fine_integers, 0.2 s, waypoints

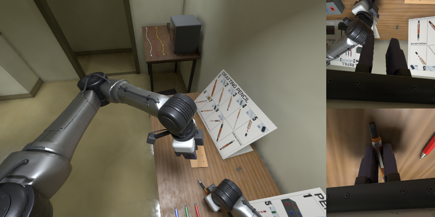R 412 -65 29, 0 0 -100, -96 29 0, 12. L 400 100 326, 8 -35 -93, 87 48 -11, 22. Base. Camera 216 51 752, 46 43 -78, 68 -74 0
41188,-6474,2933,18735,-25213,9,1247,39970,10028,32600,14261,24839,-3930,2220,0,0,0

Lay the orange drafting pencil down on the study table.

41188,-6474,1333,18726,-25249,55,0,39902,10100,32615,14240,24850,-3937,2220,-4,0,-1
